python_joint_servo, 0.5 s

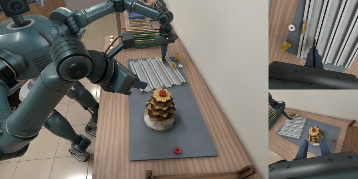R joints 85 28 -44 80 -94 88 -13, 581 -93 334, 36 62 -70, 87 -49 1, 34. L joints 109 54 -119 70 108 -77 -41, 547 414 103, 7 -6 -100, -79 -61 -2, 4. Torso joints 337. Base. Camera 701 -381 635, -29 62 -73, 92 39 -4
right.servo_j([1.486, 0.495, -0.762, 1.393, -1.635, 1.529, -0.223])
right.gripper.move(0.034)
left.servo_j([1.911, 0.944, -2.081, 1.227, 1.877, -1.348, -0.710])
left.gripper.move(0.004)
torso.move(0.337)
base.move(0.000, 0.000, 0.000)

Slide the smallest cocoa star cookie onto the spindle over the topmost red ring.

left.servo_j([2.060, 0.971, -2.076, 1.586, 1.663, -1.177, -0.475])
left.gripper.move(0.006)
